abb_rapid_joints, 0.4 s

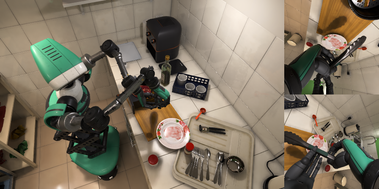R joints 128 22 -97 61 84 -96 37, 607 -160 306, -19 -22 -96, 98 -13 -16, 14, tips 15 32 124, 24 61 125, 6 61 125, -10 43 56, -22 41 51. L joints 127 11 -103 87 81 -55 -92, 601 -107 256, 97 -16 -16, 21 34 92, 18, tips 14 -22 124, 22 -56 125, 4 -53 123, -12 -52 120, -27 -53 110. Torso joints 242. Base. Camera 524 -754 1123, -2 63 -77, 100 -2 -4
T_ROB_R: MoveAbsJ [128.1,21.7,-96.7,61.1,84.3,-96.4,37.2], vmax, fine, tool0;
T_ROB_R: g_MoveTo 14.4;
T_ROB_R: Set_thumb [14.6,31.6,124.0];
T_ROB_R: Set_index [24.0,60.6,125.3];
T_ROB_R: Set_middle [6.2,61.4,125.2];
T_ROB_R: Set_ring [-10.0,43.3,55.7];
T_ROB_R: Set_little [-21.7,41.4,51.1];
T_ROB_L: MoveAbsJ [127.0,11.2,-102.9,87.2,80.9,-55.2,-91.8], vmax, fine, tool0;
T_ROB_L: g_MoveTo 17.8;
T_ROB_L: Set_thumb [14.2,-21.8,124.4];
T_ROB_L: Set_index [21.9,-55.8,125.3];
T_ROB_L: Set_middle [3.8,-53.4,123.1];
T_ROB_L: Set_ring [-12.1,-52.3,120.0];
T_ROB_L: Set_little [-27.4,-52.7,109.6];
Set_torso [242.5];
Set_base [0.0,0.0,0.0];

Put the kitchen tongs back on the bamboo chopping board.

T_ROB_R: MoveAbsJ [123.1,27.5,-100.5,69.5,80.7,-91.5,43.3], vmax, fine, tool0;
T_ROB_R: g_MoveTo 0.3;
T_ROB_R: Set_thumb [16.6,56.6,114.1];
T_ROB_R: Set_index [21.9,48.3,120.9];
T_ROB_R: Set_middle [5.7,50.7,120.6];
T_ROB_R: Set_ring [-10.2,43.5,55.4];
T_ROB_R: Set_little [-21.3,41.4,51.1];
T_ROB_L: MoveAbsJ [120.1,7.4,-107.6,84.9,73.5,-46.4,-88.8], vmax, fine, tool0;
T_ROB_L: g_MoveTo 2.9;
T_ROB_L: Set_thumb [15.4,-47.8,117.3];
T_ROB_L: Set_index [20.1,-42.1,119.7];
T_ROB_L: Set_middle [4.6,-43.9,118.1];
T_ROB_L: Set_ring [-12.2,-50.6,119.0];
T_ROB_L: Set_little [-27.5,-52.6,109.6];
Set_torso [241.1];
Set_base [0.1,0.1,0.0];
